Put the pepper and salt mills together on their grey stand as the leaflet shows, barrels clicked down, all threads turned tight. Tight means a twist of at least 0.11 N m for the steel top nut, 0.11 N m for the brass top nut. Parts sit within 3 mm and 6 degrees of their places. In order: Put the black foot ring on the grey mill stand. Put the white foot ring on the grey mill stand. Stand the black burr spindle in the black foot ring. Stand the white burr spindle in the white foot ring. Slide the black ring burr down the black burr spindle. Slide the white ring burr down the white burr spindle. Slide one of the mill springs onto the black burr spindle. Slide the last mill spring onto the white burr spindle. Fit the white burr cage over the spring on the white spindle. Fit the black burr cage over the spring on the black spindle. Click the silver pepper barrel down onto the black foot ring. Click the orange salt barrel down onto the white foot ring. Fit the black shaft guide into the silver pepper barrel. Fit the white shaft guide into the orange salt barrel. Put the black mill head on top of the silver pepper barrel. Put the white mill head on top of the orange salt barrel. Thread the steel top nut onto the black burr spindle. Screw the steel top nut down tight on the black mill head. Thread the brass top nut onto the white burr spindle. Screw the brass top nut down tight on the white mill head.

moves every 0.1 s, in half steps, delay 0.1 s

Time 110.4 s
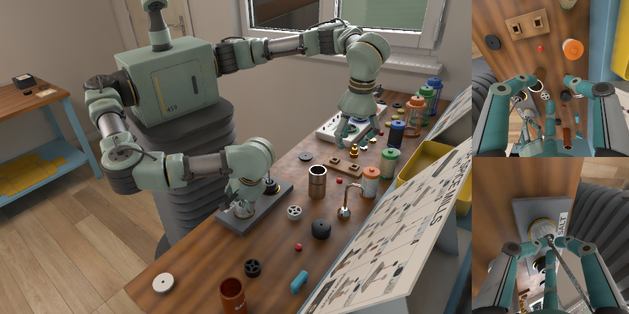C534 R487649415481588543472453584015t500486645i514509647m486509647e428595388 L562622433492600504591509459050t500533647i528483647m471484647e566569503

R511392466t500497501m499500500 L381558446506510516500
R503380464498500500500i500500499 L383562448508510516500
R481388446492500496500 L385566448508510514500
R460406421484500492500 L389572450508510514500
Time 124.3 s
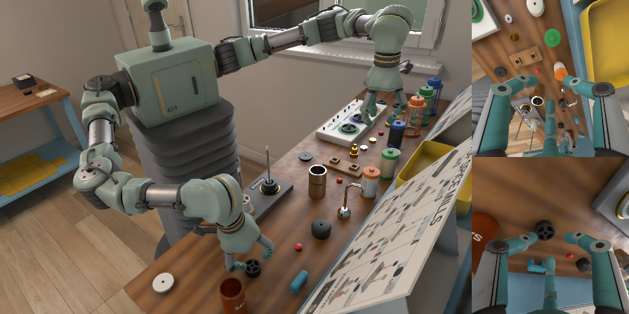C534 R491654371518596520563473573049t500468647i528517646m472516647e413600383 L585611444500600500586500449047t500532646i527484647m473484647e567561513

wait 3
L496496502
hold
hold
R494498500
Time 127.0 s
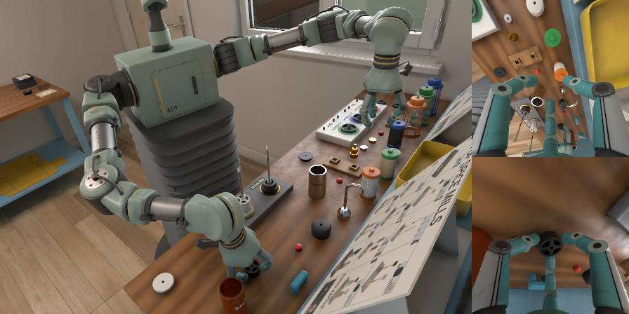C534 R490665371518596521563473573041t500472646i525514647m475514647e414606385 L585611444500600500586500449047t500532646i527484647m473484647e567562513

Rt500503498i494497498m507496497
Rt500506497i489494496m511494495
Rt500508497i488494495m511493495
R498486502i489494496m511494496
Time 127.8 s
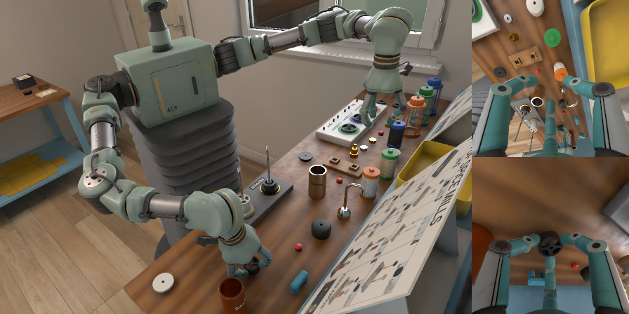C534 R491661371518596521563472572037t500473646i524513646m477513646e413604384 L585611444500600500586500449047t500532646i527484647m473484647e567562513

R520404584500492500500
R524406596500492500500
R524410602500492500500
R526414605500490500500
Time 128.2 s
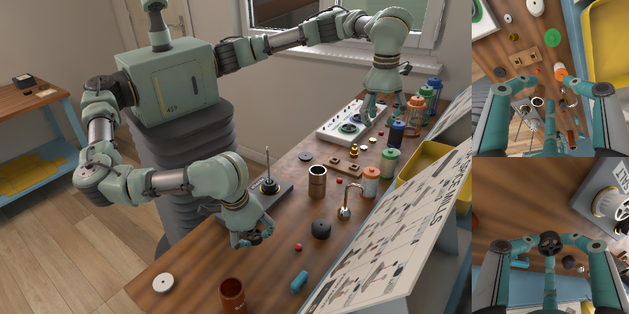C534 R494646383517596521561473575037t500473646i524513646m477513646e414597383 L585611444500600500586500449047t500532646i527484647m473484647e567562513

R526414607500490500500
R526416607500492500500
R526416609502492500500
R526418609502492500500
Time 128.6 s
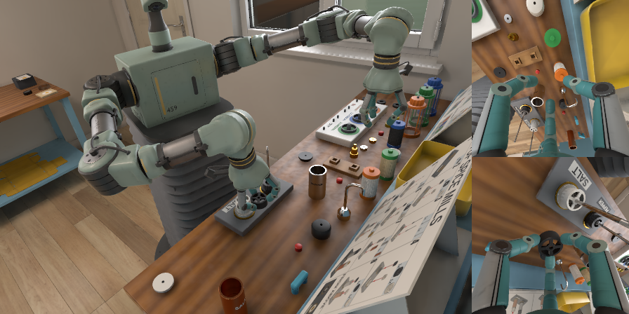C534 R499632400516596522557473578037t500473646i524513646m477512646e420590384 L585611444500600500586500449047t500532646i527484647m473484647e567562513

R526420611502490500500
R526422611500490498500
R528424613500492500500
R526432611500492500500e569468541
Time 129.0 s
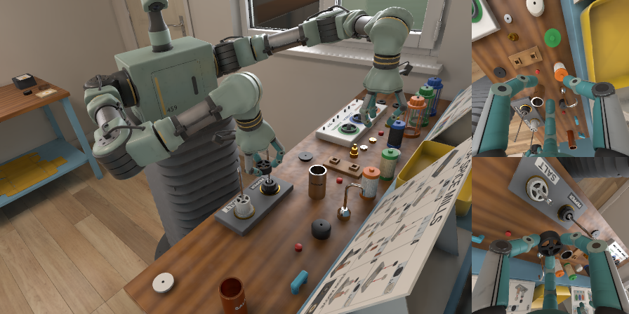C534 R504620418515596523553473580037t500473646i524513646m477512646e430583388 L585611444500600500586500449047t500532646i527484647m473484647e567562513

R524442604
R520462586
R515486564
R507502540
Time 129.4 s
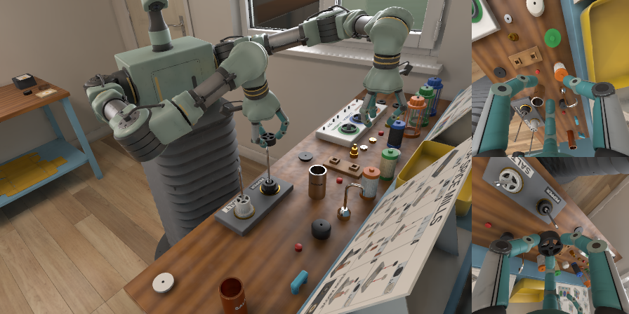C534 R509610435514596523550473582037t500473646i524513646m477512646e440578394 L585611444500600500586500449047t500532646i527484647m473484647e567562513

R502512520
R498510508502498498500
R498506504
hold
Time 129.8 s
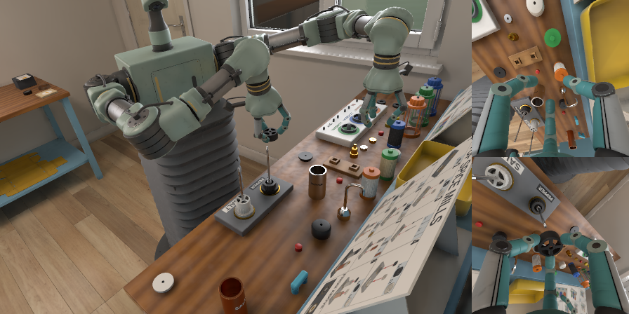C534 R510611440514596523550473582037t500473646i524513646m477512646e443579396 L585611444500600500586500449047t500532646i527484647m473484647e567562512

R496500502500500500500
hold
R496498500
hold
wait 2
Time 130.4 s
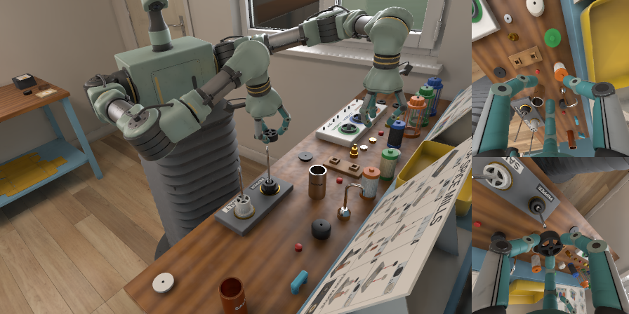C534 R510612440514596524549472582037t500473646i524513646m477512646e443580396 L585611444500600500586500449047t500532646i527484647m473484647e567562513

hold
R488512502496500502500
R480526502494500504500
R478536502494500504500
R484538500
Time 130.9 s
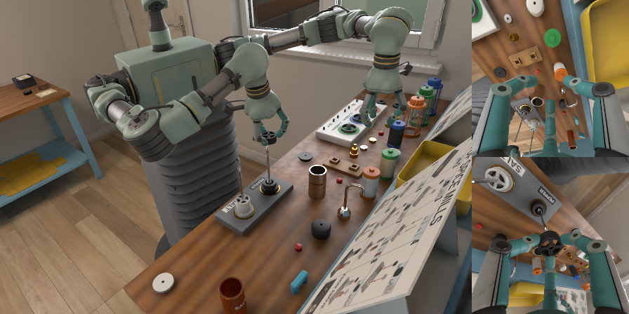C534 R509614440513597522550475583037t500473646i524513646m477512646e443580396 L585611444500600500586500449047t500532646i527484647m473484647e567562513

R490536500
R494534500
R496528502
R496522502
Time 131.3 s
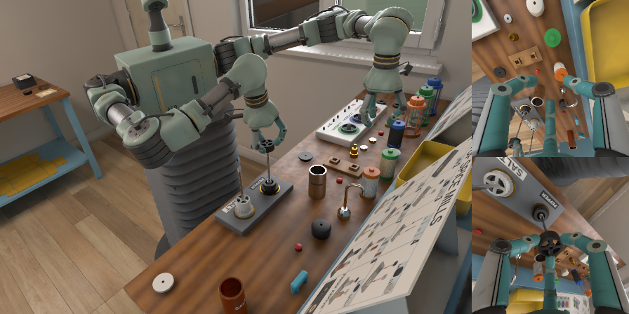C534 R507621440512597521550476583037t500473646i524513646m477512646e442584395 L585611444500600500586500449047t500532646i527484647m473484647e567562513

R496514500
hold
hold
hold
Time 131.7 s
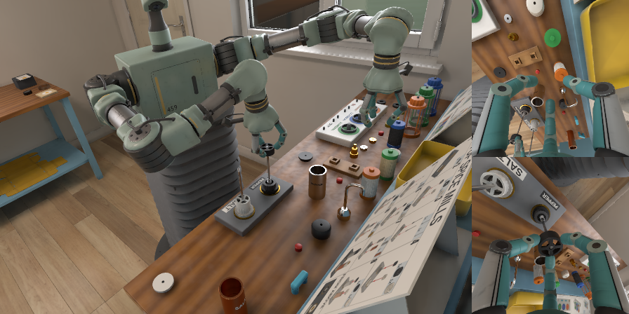C534 R507623440512597521550476583037t500473646i524513646m477512646e441586395 L585611444500600500586500449047t500532646i527484647m473484647e567562513

hold
R496518502504500498500
R496540500508500494500
R496564498518500488500
R494578498526500483500
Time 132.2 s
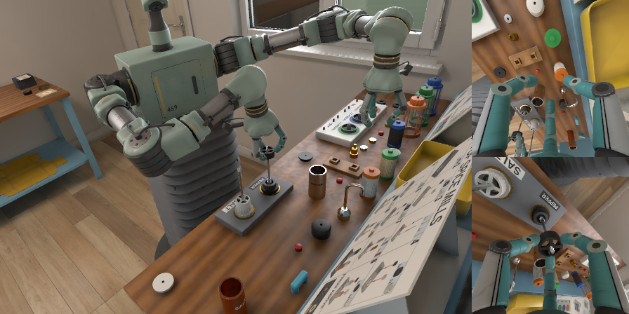C534 R507627440514596523550473583037t500473646i524513646m477512646e440589394 L585611444500600500586500449047t500532646i527484647m473484647e567562513

R494588496528500483500
R494590498524500484500
R496578500
R496564502
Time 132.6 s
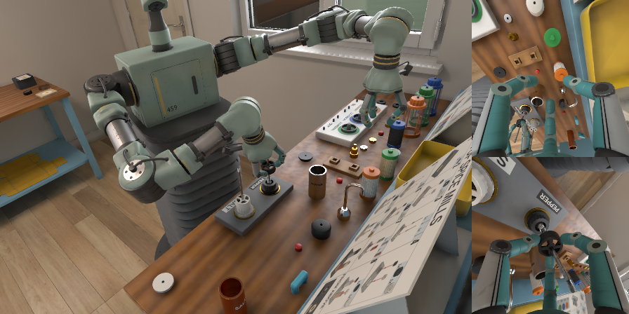C534 R507642440522590537546457577037t500473646i524513646m477512646e432607393 L584611444500600500586500449047t500532646i527484647m473484647e567562513

R498546502
R498536500
hold
R496510500
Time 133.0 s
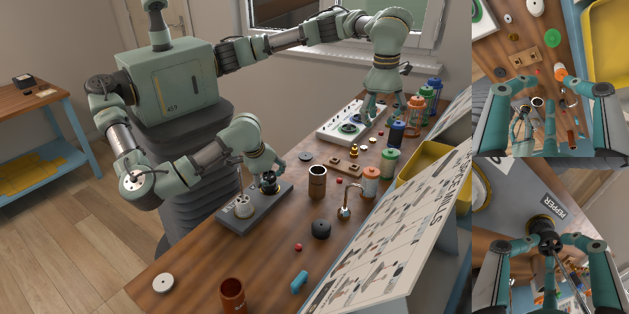C534 R507650440523589538546455577037t500473646i524513646m477512646e430614394 L585611444500600500586500449047t500532646i527484647m473484647e567562513

hold
hold
hold
Rt500504499i495497498m505497498 L470508495t500508500i508496500m492496500
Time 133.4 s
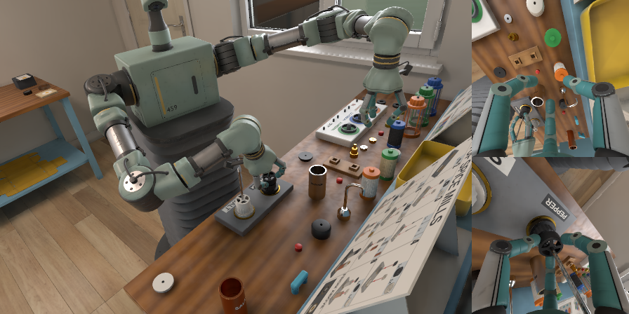C534 R507650440523589538546455577037t500473646i524513646m477513647e429615394 L585611444500600500586500449047t500532646i527484647m473484647e567562513

Rt500499500i500499500m500499500 L442520489
Rt500498500i501501500m499501500 L406534484
R496494500t500497500i502501500m498501500 L382544480
R494484494t500496500i503502500m497502500 L368552477e503544474
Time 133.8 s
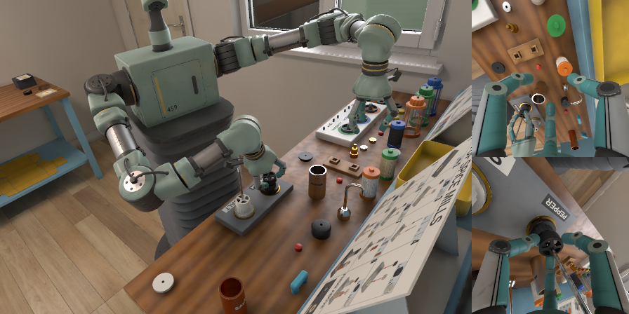C534 R507651440523589538546455577041t500472646i526514646m476514647e429615394 L575615443500600500586500449063t500540646i534480647m466481647e567564513

R490466488t500492500i507504500m492505500 L364556477e501550464
R484440478t500491501i508505500m491505500 L368564477
R479414470 L378568480
R479388468t500496500 L406568484
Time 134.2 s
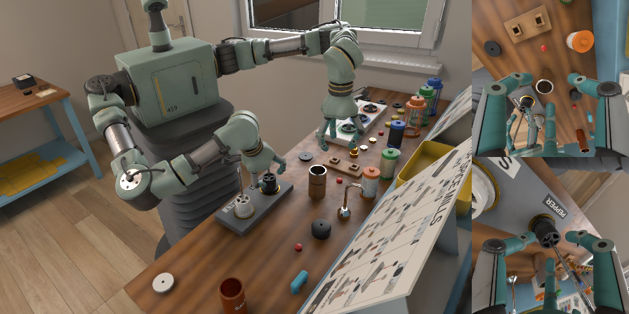C534 R506645437523589538546455577058t500463646i533518646m468519647e429613393 L554625439501600500586499449064t500540646i535480647m465480647e568571509

R481374470t500498500 L436562491
R479380450496500502500 L466546495500500502500
R475400424492500506500 L484532500
R470430395486500510500
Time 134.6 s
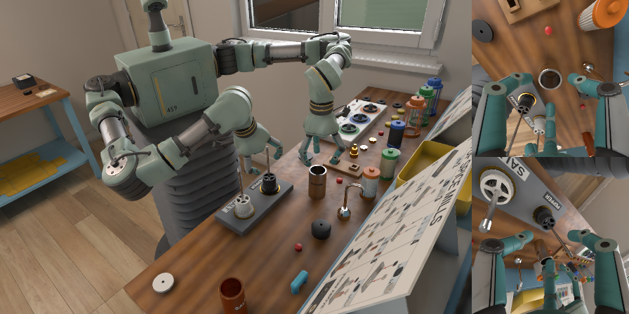C534 R503626430523590537546456577063t500460647i535520646m466520647e427600388 L544635437500600500586500449064t500540646i535480647m465480647e567578504

R466454377484500510500
R465474367482500512500
R463486363482500512500
R463496363480500512500e470450489
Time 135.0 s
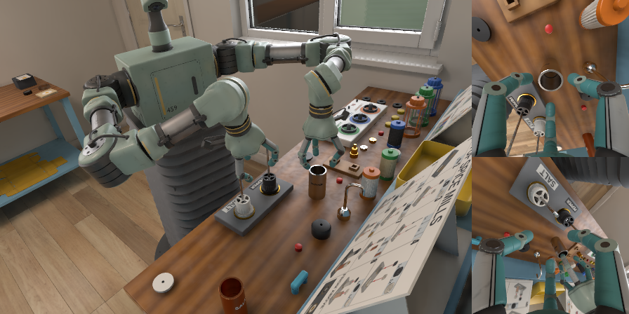C534 R498619410517594529548466581063t500460647i535520646m466520647e421586384 L544637437500600500586500448064t500540646i535480647m465480647e567580504

R463500361480500512500e476460494 L498498502
R463504361480500512500e482464498
R463508363480500512500e490466500
R465512363480500512500
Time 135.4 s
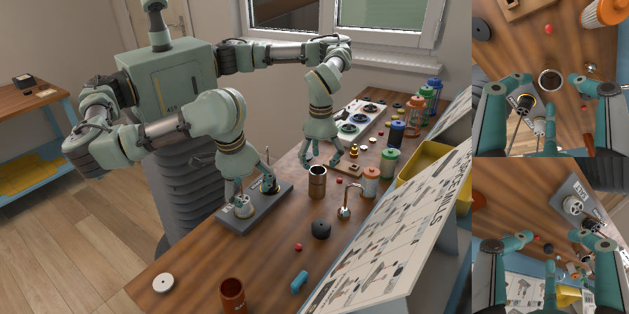C534 R492620387511598519550478584063t500460647i535520646m466520647e417578383 L544637437500600500586500448064t500540646i535480647m465480647e567580504

R465514363480500510500
R465522365480500510500
R465530367480500512500
R466540375482500512500
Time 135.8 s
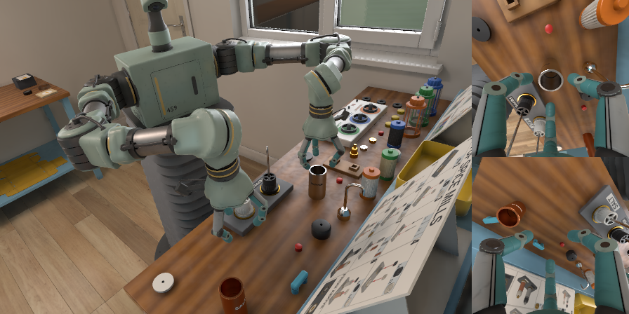C534 R486623365505599509551490585063t500460647i535520646m466520647e416574383 L544637437500600500586500448064t500540646i535480647m465480647e567580504

R468550387484500510500
R476556416488500506500
R481554448
R488544476
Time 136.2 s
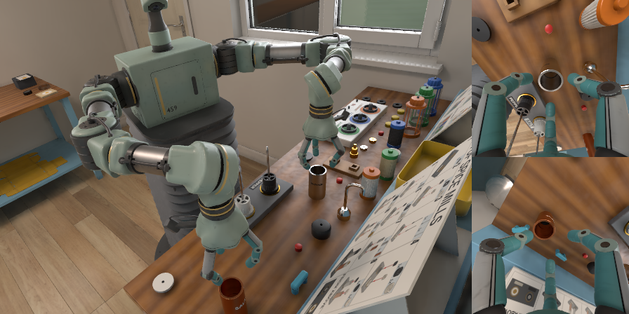C534 R481631347500600501551499586063t500460647i535520646m466520647e421575385 L544637437500600500586500448064t500540646i535480647m465480647e567580504

R494528492
R496516500
hold
hold
